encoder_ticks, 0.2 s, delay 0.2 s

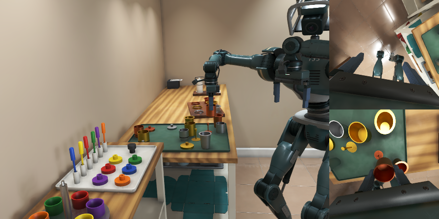R joints 116 78 -116 121 -86 86 -99, 368 -342 139, 1 0 -100, -63 -78 -1, 52. L joints 110 42 -89 112 -71 97 -108, 391 143 252, 0 0 -100, 0 -100 0, 110. Torso joints 338. Base. Camera 1340 806 536, -50 -83 -26, -85 53 -7
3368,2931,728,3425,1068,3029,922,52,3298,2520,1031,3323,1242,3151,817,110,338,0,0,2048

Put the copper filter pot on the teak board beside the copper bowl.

3379,3149,772,3424,1018,3134,816,46,3298,2520,1031,3323,1241,3151,817,110,338,0,0,2048
